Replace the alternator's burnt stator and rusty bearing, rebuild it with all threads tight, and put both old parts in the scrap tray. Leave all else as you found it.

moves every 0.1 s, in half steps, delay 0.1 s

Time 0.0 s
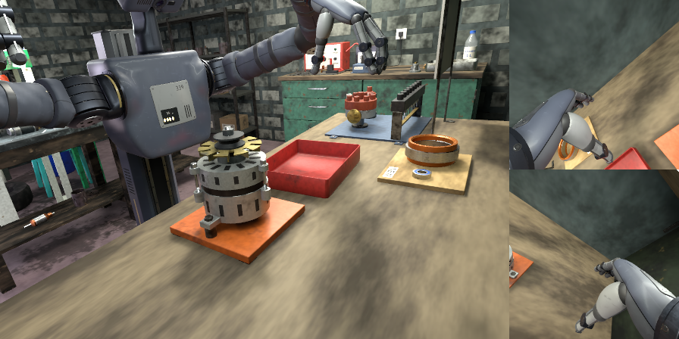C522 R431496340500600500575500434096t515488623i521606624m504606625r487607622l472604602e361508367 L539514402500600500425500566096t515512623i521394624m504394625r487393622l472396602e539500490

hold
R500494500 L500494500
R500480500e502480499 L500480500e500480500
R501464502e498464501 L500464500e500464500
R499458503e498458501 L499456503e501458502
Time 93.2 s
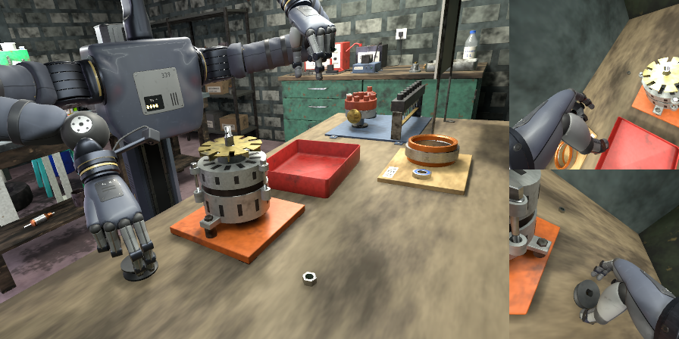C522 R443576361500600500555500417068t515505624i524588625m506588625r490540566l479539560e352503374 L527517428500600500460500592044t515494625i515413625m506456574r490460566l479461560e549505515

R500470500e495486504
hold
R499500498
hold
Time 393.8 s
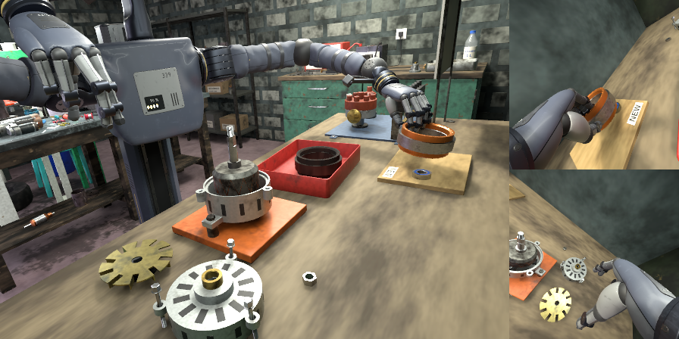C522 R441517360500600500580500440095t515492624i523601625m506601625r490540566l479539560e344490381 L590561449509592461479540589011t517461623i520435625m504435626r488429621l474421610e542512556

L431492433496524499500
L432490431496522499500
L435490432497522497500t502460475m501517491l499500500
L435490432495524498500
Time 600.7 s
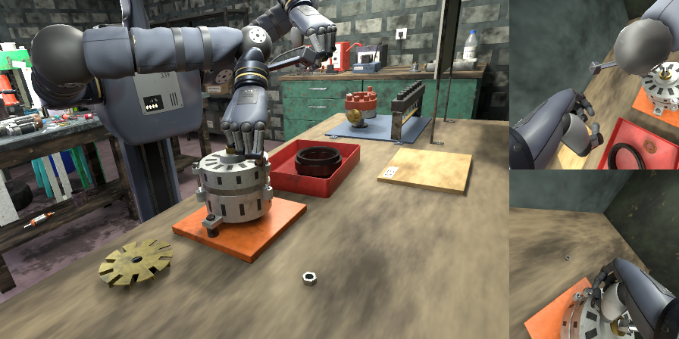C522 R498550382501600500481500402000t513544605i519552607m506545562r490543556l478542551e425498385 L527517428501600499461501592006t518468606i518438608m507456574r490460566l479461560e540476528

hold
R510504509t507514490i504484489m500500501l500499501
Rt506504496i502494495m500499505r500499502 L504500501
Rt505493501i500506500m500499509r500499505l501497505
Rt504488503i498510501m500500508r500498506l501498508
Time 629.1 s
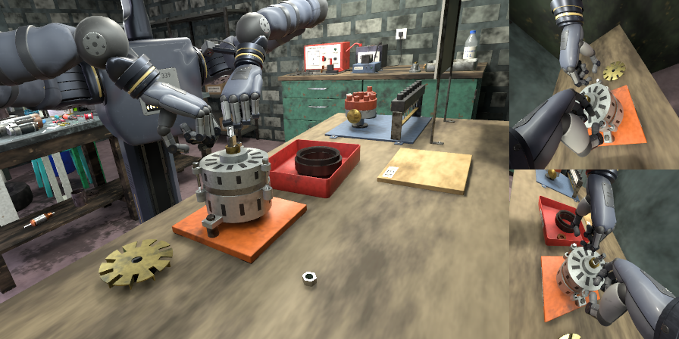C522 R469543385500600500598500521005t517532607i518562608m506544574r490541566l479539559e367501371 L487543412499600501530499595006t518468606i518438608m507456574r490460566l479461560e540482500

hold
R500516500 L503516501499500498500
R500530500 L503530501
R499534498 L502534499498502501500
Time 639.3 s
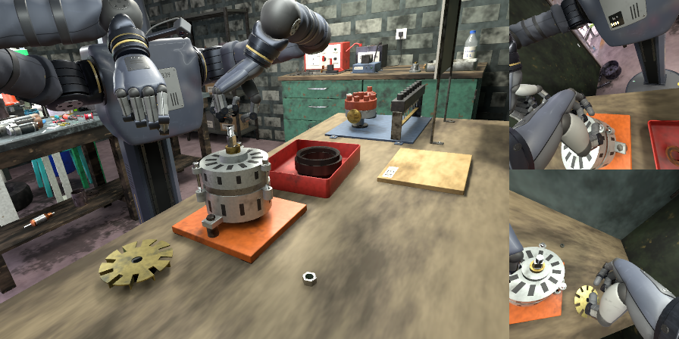C522 R456532381500600500544499410006t517532606i518562608m506543574r490540566l479539560e371486374 L487539416501600500600499499007t518468607i518437608m506457574r490460566l479461560e539500483

R474480488500478500500 L510476516500464500500
R487490494 L513478512500464500500
L517482513500464500500
L521484511500464500500e511480547
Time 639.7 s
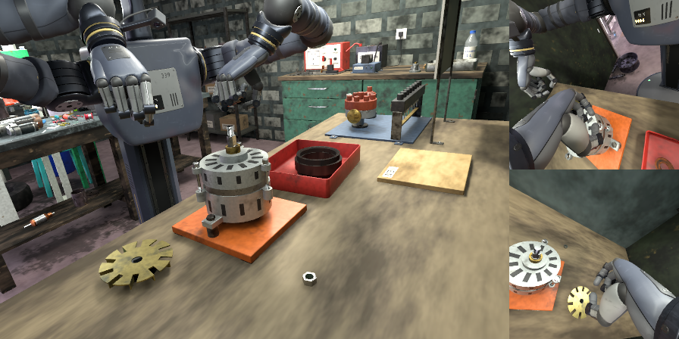C522 R451528379501600500555499417006t517532606i518562608m506543574r490540566l479539560e360489375 L489533419500600500596500527007t518468607i518437608m506457574r490460566l479461560e543496493

L525486510500462500500
L526486508500462500500
L528486507500464500500
L528488507500464500500
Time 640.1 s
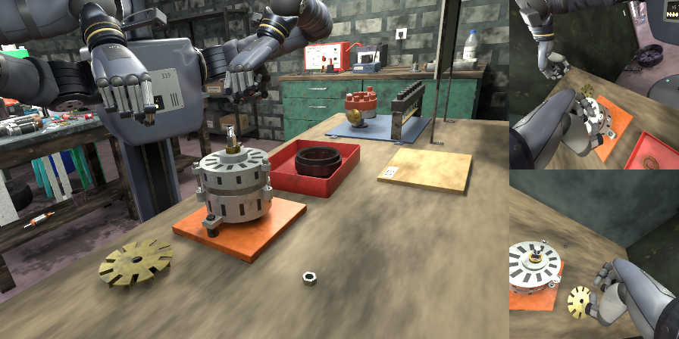C522 R451528379501600500555500417006t517532606i518562608m506543574r490540566l479539560e360489375 L495530421500600500585500553007t518468607i518437608m506457574r490460566l479461560e545493503

L530488506500464500500
L530488506500464500500e501482538
L530488506500464500500
L530488506500462500500
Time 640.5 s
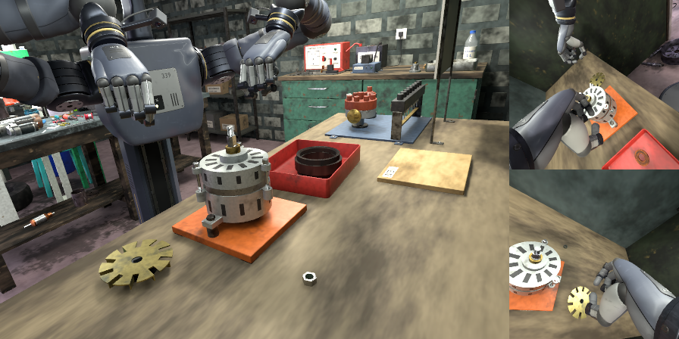C522 R451528379501600500555500417006t517532606i518562608m506543574r490540566l479539560e360489375 L501528423500600500567500574007t518468607i518437608m506457574r490460566l479461560e546490511

L530488506500462500500
L530488506500464500500
L530488506500464500500
L530488506500464500500
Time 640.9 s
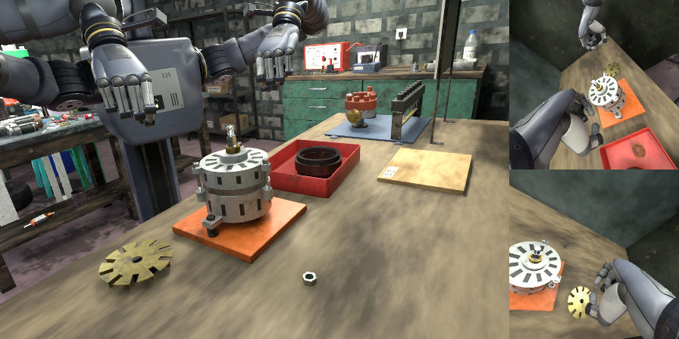C522 R451528379501600500555500417006t517532606i518562608m506543574r490540566l479539560e360488375 L508525424500600500544500590007t518468607i518437608m506457574r490460566l479461560e545487519

L530488506500464500500e494482524
L527488505499464498500e491478522
L528488507499462498500
L530488506500462500500
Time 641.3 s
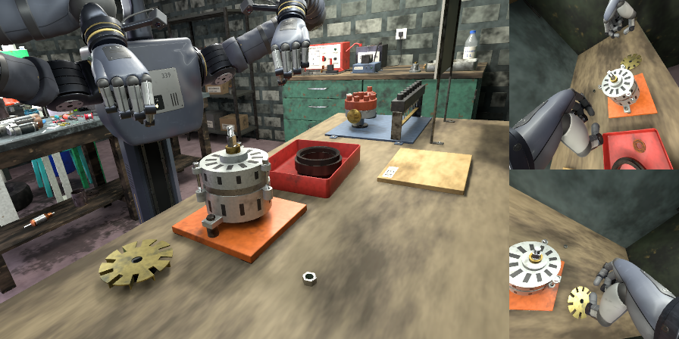C522 R451528379501600500555500417006t517532606i518562608m506543574r490540566l479539560e360489375 L514523425500600500517500599007t518468607i518437608m506457574r490460566l479461560e544484524

L530488506500464500500
L530488506500464500500
L530488506502464499500
L530488506502462499500
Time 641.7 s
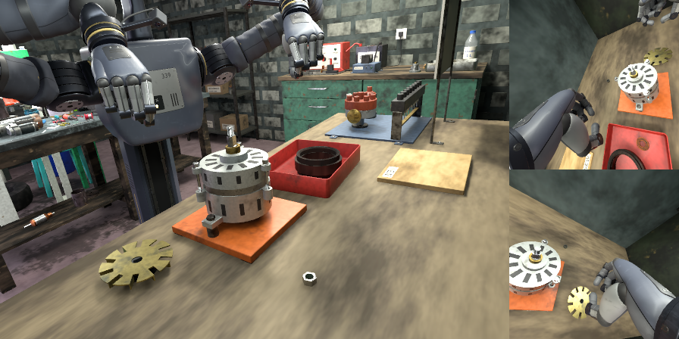C522 R451528379501600500555500417006t517532606i518562608m506543574r490540566l479539560e360489375 L521520427500600500489500599007t518468607i518437608m506457574r490460566l479461560e543482527

L529488504500464500500e491480505
L527488505500466500500
L521490505499474498500
L510496503499486498500
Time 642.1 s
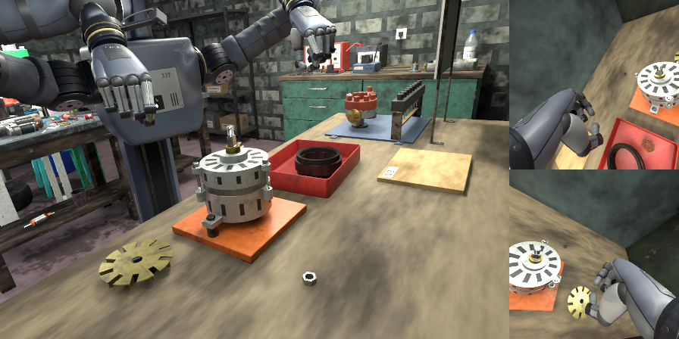C522 R451528379501600500555500417006t517532606i518562608m506543574r490540566l479539560e360488375 L527517428500600500463500593007t518468607i518437608m506457574r490460566l479461560e541478528

hold
hold
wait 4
L501502502
hold
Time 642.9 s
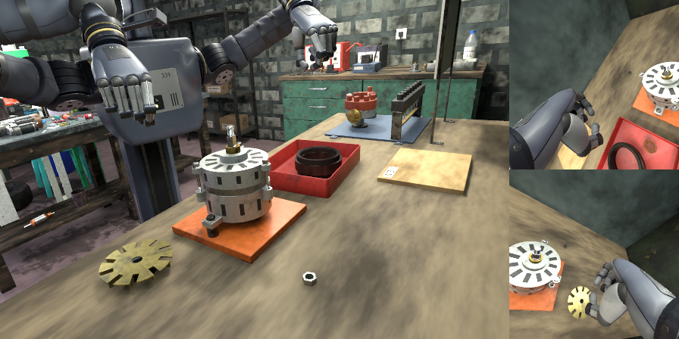C522 R451528379501600500555500417006t517532606i518562608m506543574r490540566l479539560e360488375 L528517428500600499460501592007t518468607i518437608m506457574r490460566l479461560e541477528

L500500500
hold
hold
Rt500495506i499508505m500501505r500500501
Rt500475516i497530509m499512523r500502514l500499505
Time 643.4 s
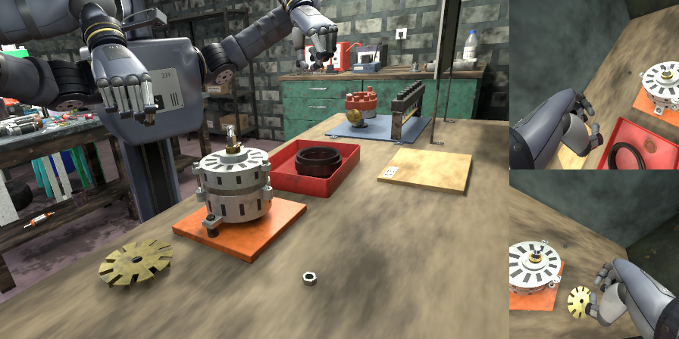C522 R451528379501600500555500417007t517531606i518563608m506543574r490540566l479539560e360488375 L528517428500600499460501592007t518468607i518437608m506457574r490460566l479461560e541477528

Rt499450511i498547506m497546539r497525542l499507529
Rt497445497i503552495m498577528r496565544l495541545
Rt497459485i504534490m499573507r498579522l489578523
Rt497480486i505519491r501562496l492572497
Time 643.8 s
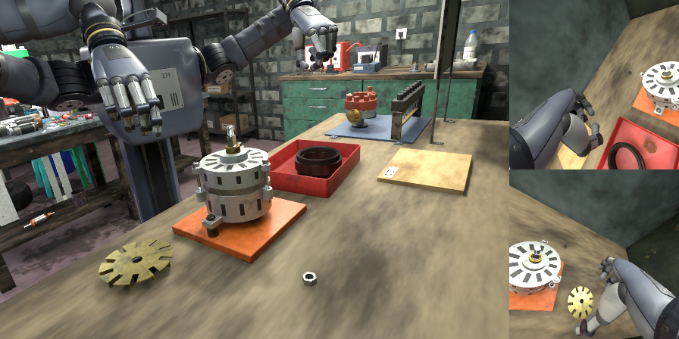C522 R451528379501600500555500417096t516476617i518618613m503604616r486584616l475562603e360488375 L528517428500600499460501592007t518468607i518437608m506457574r490460566l479461560e541477528

Rt500493492r501529490l496544478
Rr500512493l501514488
R499504498t501503504i500496504m500496504r500498503l502499501
R495520491t500504505r500497503l502496504
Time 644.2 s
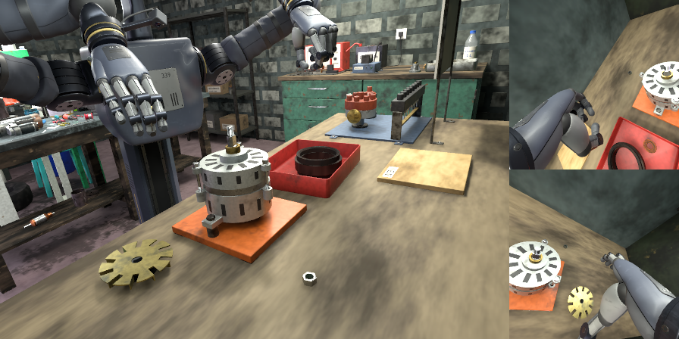C522 R451528379501600500555500417096t515464606i521630607m504630608r487629605l470623586e360488375 L528517428500600499460501592007t518468607i518437608m506457574r490460566l479461560e541477528

R491542480i500495505m500495505r500496504l501496504
R485564469t500504503i500494504m500495504r500496503
R482582462497500499500t500504503m500496503r500497503
R481592460t500504502i500497502e468544499
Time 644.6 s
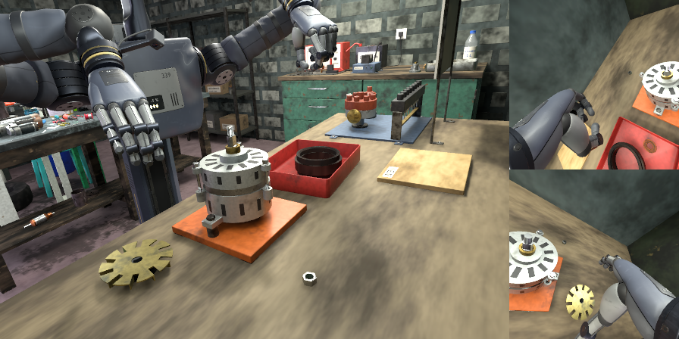C522 R449539374501600500555499417096t515469612i521622613m504623615r487623611l471618591e357494375 L528517428500600499460501592007t518468607i518437608m506457574r490460566l479461560e541477528

R481594460497500499500i500498502m500498501e473542501
R482586462t501514507i500491504m500494502e475536503
R484576467497500499500t500502501i500499500m500499500
R487558475t500510505i500494503m500497501
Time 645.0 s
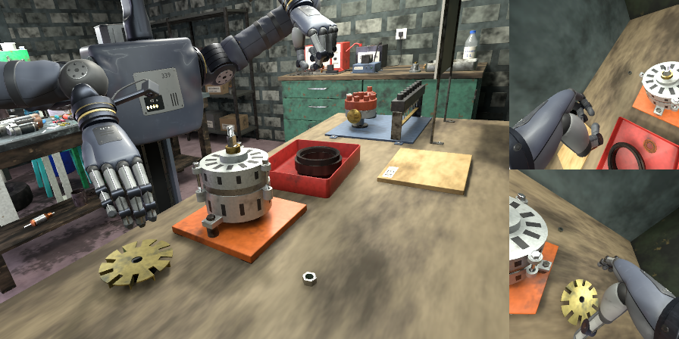C522 R445559365501600498555498417096t515478617i521616617m504618617r487622612l471618591e351503375 L528517428500600499460501592007t518468607i518437608m506457574r490460566l479461560e541478528

R492540484t500493496i500505498m500503499
R497518491
Rt500493496
R500500500
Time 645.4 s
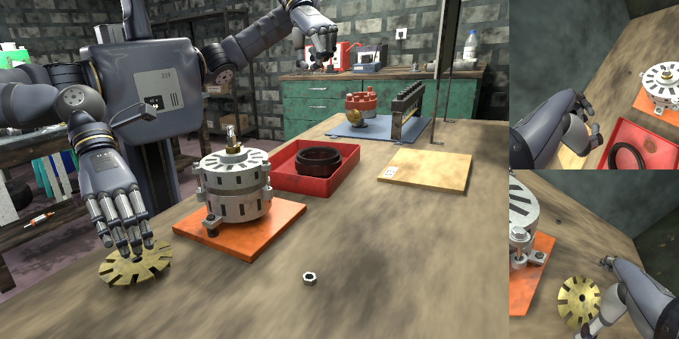C522 R444566362501600497555497417096t516474615i521620615m504621616r487622612l471618591e349507375 L528517428500600499460501592007t518468607i518437608m506457574r490460566l479461560e541478528

hold
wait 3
R503500501
hold
hold
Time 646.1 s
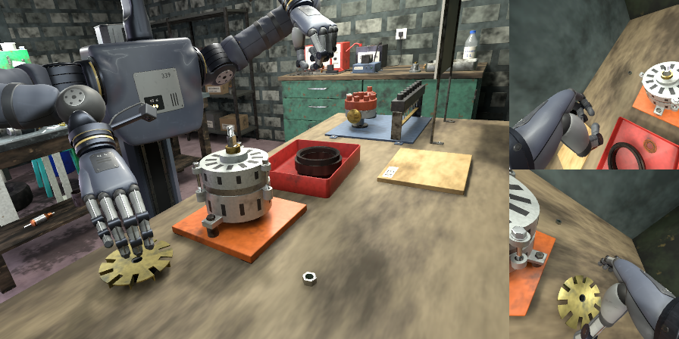C522 R444566362502600497555497417096t515475615i521620615m504621616r487622612l471618591e349507375 L528517428500600499460501592007t518468607i518437608m506457574r490460566l479461560e541478528

hold
R498518501
R496538499
R497546499
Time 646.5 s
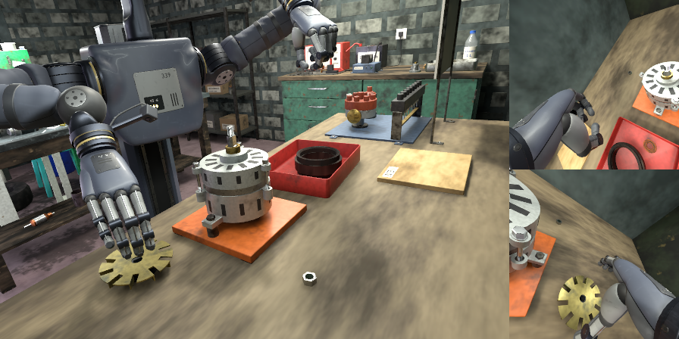C522 R444567362501600497555497417096t515475615i521620615m504621616r487622612l471618591e350508375 L528517428500600499460501592007t518468607i518437608m506457574r490460566l479461560e541478528

R497542499499500498500
R500538500
R498536501
R501536502
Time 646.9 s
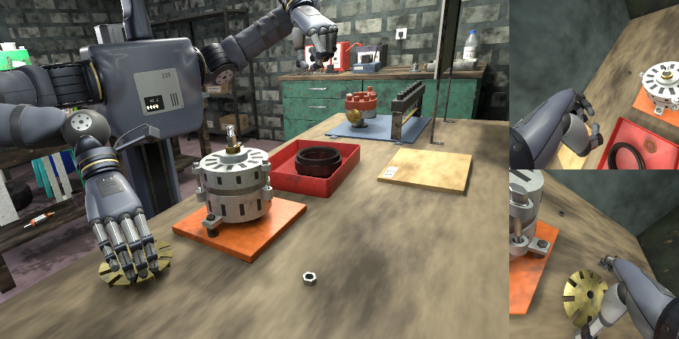C522 R444577362502600497555496417096t515475615i521620615m504621616r487622612l471618591e350512374 L528517428500600499460501592007t518468607i518437608m506457574r490460566l479461560e541478528

R500532500e506506498
R500518500
hold
hold
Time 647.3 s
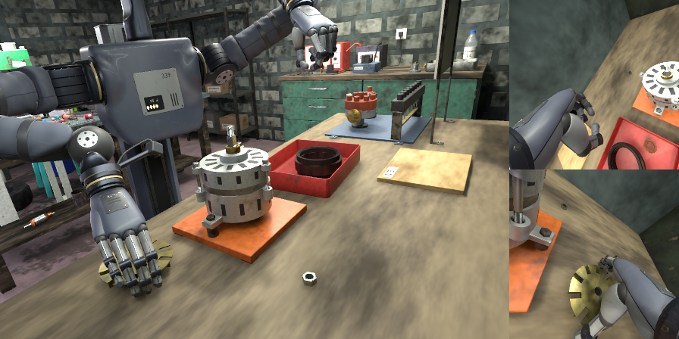C522 R444583362502600497555496417096t515475615i521620615m504621616r487622612l471618591e351514374 L528517428500600499460501592007t518468607i518437608m506457574r490460566l479461560e541478528

Rt500501502i500496503m500496503r500495503l501498502
R500500500t500504503i500495503r500494504l501497503
Ri500495504m500495504l500497503
Ri500495503m500495503r500496503l500496504
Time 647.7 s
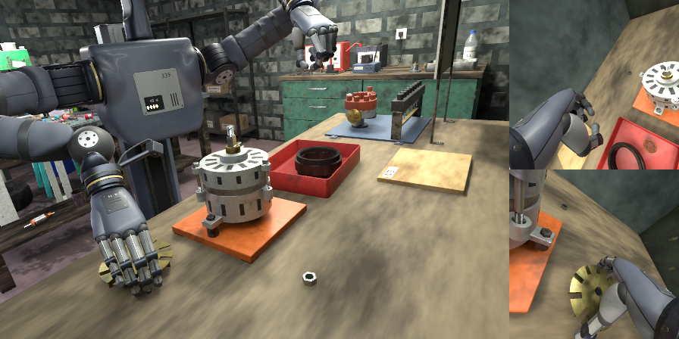C522 R444583362502600497555496417096t515476617i521616618m504618619r487617615l472616594e351514374 L528517428500600499460501592007t518468607i518437608m506457574r490460566l479461560e541478528

Rt500498498i500495503m500495503r500495503l500495504
Rt500496497i500494503m500495503r500495503l500495504
Ri501500500m500495503r500495503l500494505
Ri500502499m500495503r500496503l500492505
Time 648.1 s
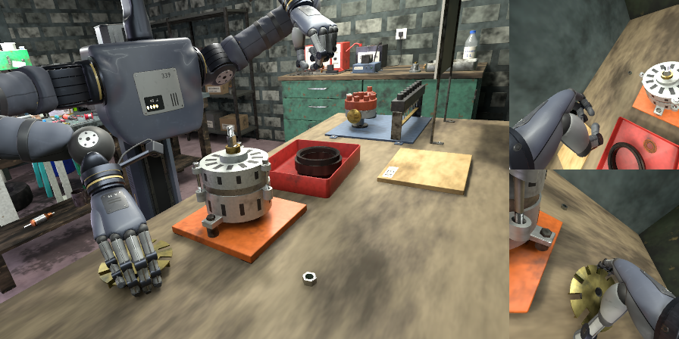C522 R444583362502600497555496417096t515475615i521611621m504611623r488612619l472609599e351514374 L528517428500600499460501592007t518468607i518437608m506457574r490460566l479461560e541478528

Ri500502499m500495502r500495502l500494504
Rm500495501r500494501l500497502
Rm500494501r500494500
Rr500494500l500497502
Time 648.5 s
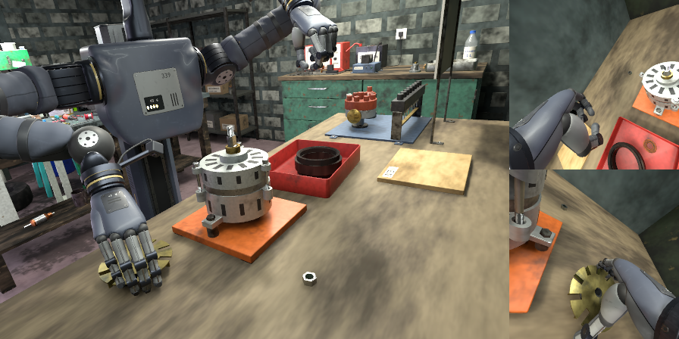C522 R444583362502600497555496417096t515474614i521613620m504607625r488605621l472602604e351514374 L528517428500600499460501592007t518468607i518437608m506457574r490460566l479461560e541478528

Rr500499500
Rm500494501l500497502
hold
Rm500494500l501497502
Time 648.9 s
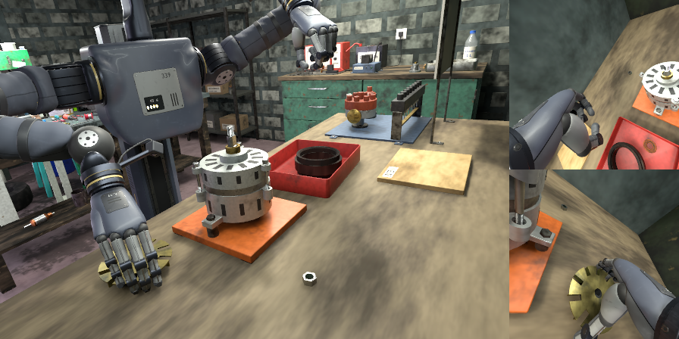C522 R444583362502600497555496417096t515474614i521613620m504605625r487603621l472599605e351514374 L528517428500600499460501592007t518468607i518437608m506457574r490460566l479461560e541478528

Rt500505503i500496502m500498501l500505498
Rt500512506i500493503m500497501
Rt500517507i500491503m500495501
Rt500513505m500493501r500498501
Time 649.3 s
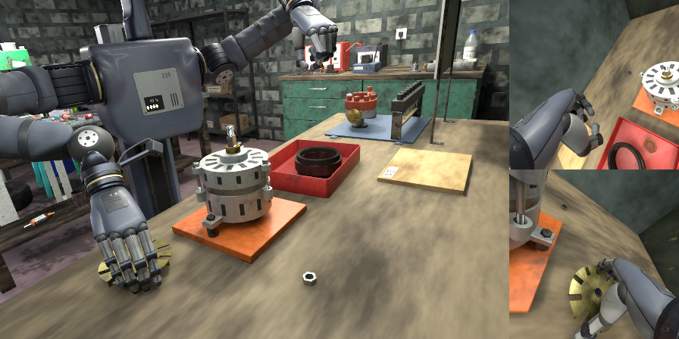C522 R444583362502600497555496417096t516478617i521610622m504605625r487604621l472602604e351514374 L528517428500600499460501592007t518468607i518437608m506457574r490460566l479461560e541478528

Rt498510503i499493502m501491501r500495502
Rt497508503r501493502
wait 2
R499500498
R499496498
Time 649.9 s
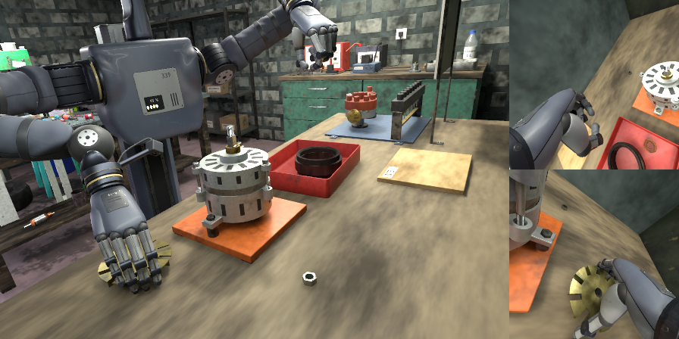C522 R444583362502600497555497417096t516478617i522609622m504604625r487604622l472602603e351513374 L528517428500600499460501592007t518468607i518437608m506457574r490460566l479461560e541478528

hold
hold
Rt496509503m501494501
hold
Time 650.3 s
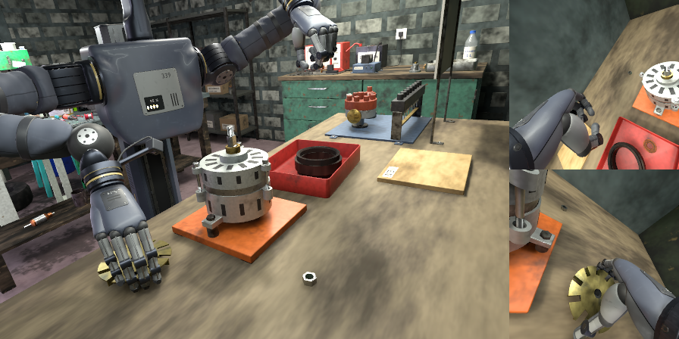C522 R444582362502600497555497417096t516478617i522607622m504603625r488603622l472602603e351513374 L528517428500600499460501592007t518468607i518437608m506457574r490460566l479461560e541478528

hold
R500490500 L500500500
R500480500t499509503
R499476498
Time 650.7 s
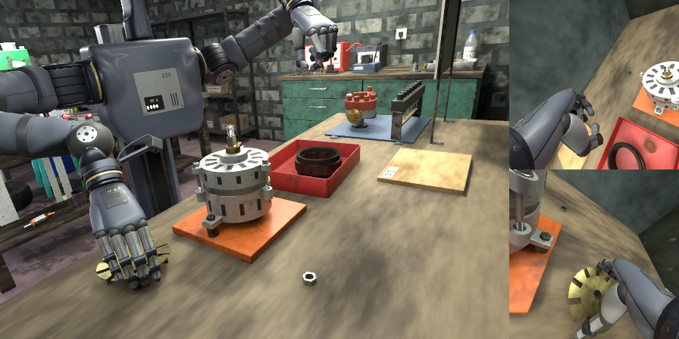C522 R444580362502600497555497417096t514480618i521606623m504601626r488602622l472602603e351513374 L528517428500600499460501592007t518468607i518437608m506457574r490460566l479461560e541478528

R497478499t502510503m500498500r500501500
R500484500t502511504i500494503m500495500r499501499l500496502
Rt501511503i500494503
hold
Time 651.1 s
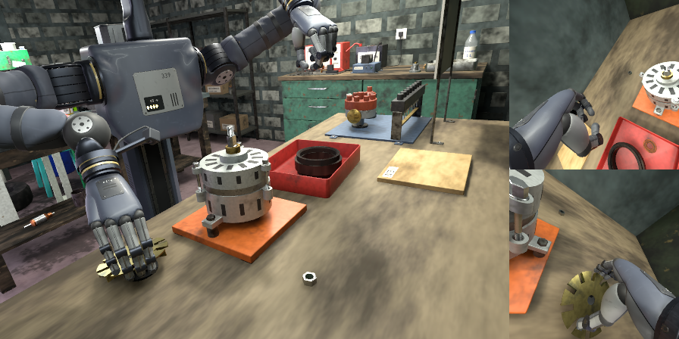C522 R443577362502600497555496417090t515493622i521601625m504595626r488600622l472600604e350511374 L528517428500600499460501592007t518468607i518437608m506457574r490460566l479461560e541478528

Rt500506502i500492501m500489499r500498500l500498501
Rt501515504i500486500m500486498l501491504
Rt501515503i500487499m500487498r500498500l501487504
Rt501513501i500492499m500493499r500498500l501489503
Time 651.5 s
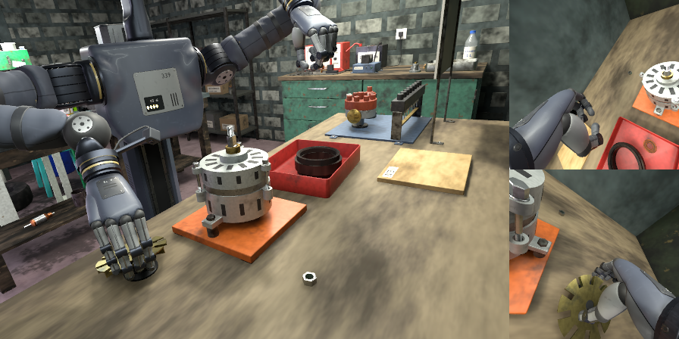C522 R444577362502600497555496417066t515505626i521587627m504583625r487598622l472593608e350511374 L528517428500600499460501592007t518468607i518437608m506457574r490460566l479461560e541478528

Rt500502500i500501499m500503500r500503499l500500499
Rt499483497i500519496m500517499r500515495l498519492
Rt501467490i500533489m499536492r500523491l498531483
Rt500464486i500532487m500537489l500523486
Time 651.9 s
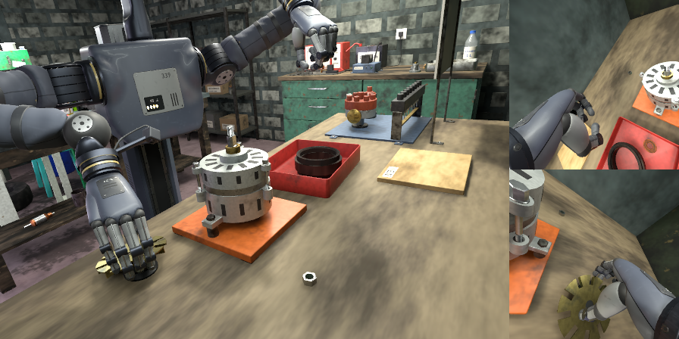C522 R444577362502600497555497417082t515498625i521598624m504593624r487607619l471599605e350511374 L528517428500600499460501592007t518468607i518437608m506457574r490460566l479461560e541478528

Rt498478488r500513493l501512491
Rt497491494l500507494
Rt500498498
hold
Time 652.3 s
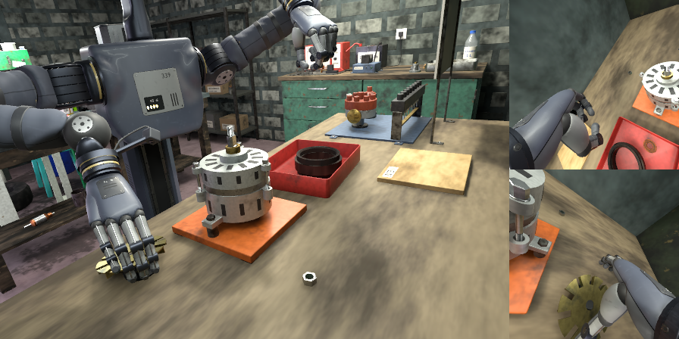C522 R444577362502600497555496417096t514469613i521624612m504624614r487625610l471619591e350511374 L528517428500600499460501592007t518468607i518437608m506457574r490460566l479461560e541478528

hold
R478502499
R461508497
R461518499
R472526499
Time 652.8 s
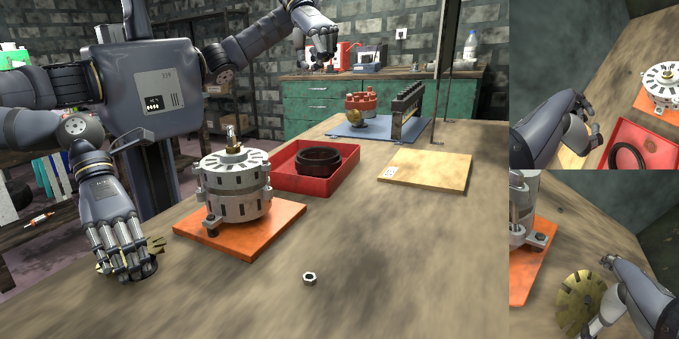C522 R439578362502600497555496417096t515469612i521624612m504624614r487625610l471619590e345512376 L528517428500600499460501592007t518468607i518437608m506457574r490460566l479461560e541478528

R489528498
R501526496
R508516493
R509506490
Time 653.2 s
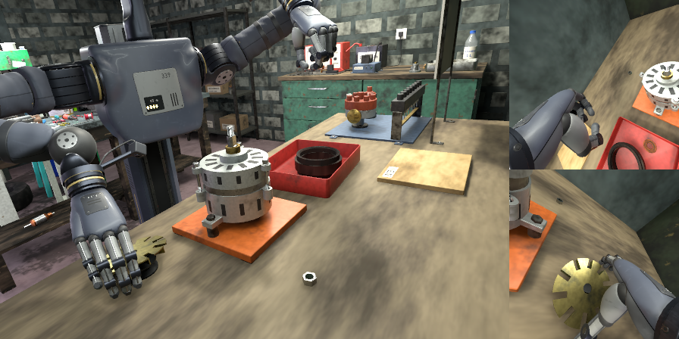C522 R436583361502600497555496417096t515469612i521624612m504624614r487625610l471619590e343514377 L528517428500600499460501592007t518468607i518437608m506457574r490460566l479461560e541478528

R511500490
R513498489
R513500489
R511500490
